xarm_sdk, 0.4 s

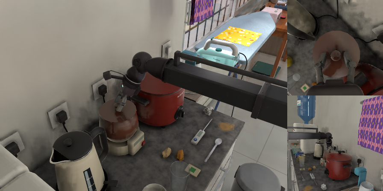R 170 -1056 194, 38 -32 -87, -65 -76 0, 44. Camera 705 -536 779, -65 -48 -59, -60 80 0
arm.set_servo_cartesian([169.9, -1056.4, 194.2, -179.7, -29.7, -40.6])
arm.set_gripper_position(532)

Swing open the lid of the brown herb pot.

arm.set_servo_cartesian([171.5, -1058.0, 188.0, -180.0, -26.4, -40.9])
